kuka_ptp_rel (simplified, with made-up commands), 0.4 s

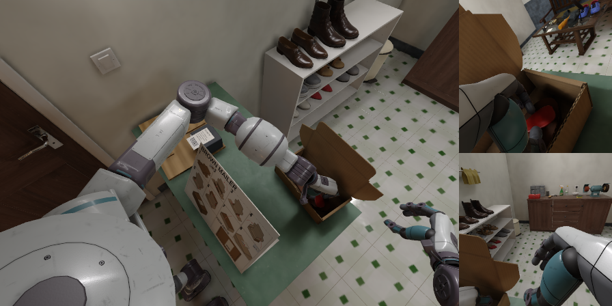R joints 73 59 -35 110 66 -57 55, 778 -251 1029, 12 56 -82, 99 -9 8, 50, tips 21 23 153, 30 93 154, 6 93 154. L joints 115 31 -108 102 52 -44 53, 741 -44 816, 0 -1 -100, -81 59 -1, 16, tips 25 -33 133, 26 -82 135, 8 -56 81. Torso joints 421. Base. Camera 306 -97 1735, 26 44 -86, 79 -61 -7

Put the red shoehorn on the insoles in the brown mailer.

R: GRIP(49.4)
L: GRIP(17.0)
L: SET_thumb({thumb_x 0.6, thumb_y 1.9, thumb_z 1.1})
L: SET_index({index_x -0.7, index_y -5.0, index_z 1.4})
